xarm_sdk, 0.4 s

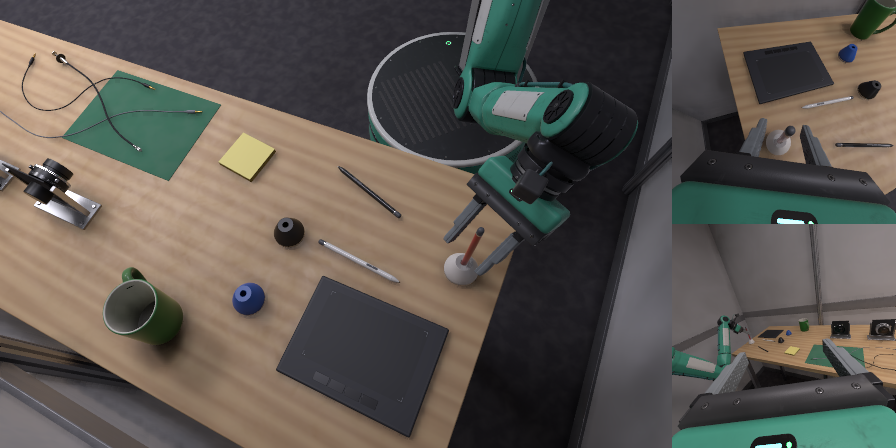R 546 -103 324, 27 96 -7, 96 -27 -4, 110. L 415 717 98, 64 19 -75, 30 -95 1, 49. Camera 606 884 672, -6 -43 -90, -94 33 -10
right.set_servo_cartesian([545.8, -102.7, 323.8, -149.6, -85.2, 43.8])
right.set_gripper_position(850)
left.set_servo_cartesian([415.4, 717.0, 97.7, 179.2, -41.6, 17.9])
left.set_gripper_position(382)

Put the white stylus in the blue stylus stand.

right.set_servo_cartesian([545.7, -103.0, 323.8, -149.8, -85.3, 43.9])
left.set_servo_cartesian([402.2, 712.5, 102.9, 179.2, -42.0, 17.7])
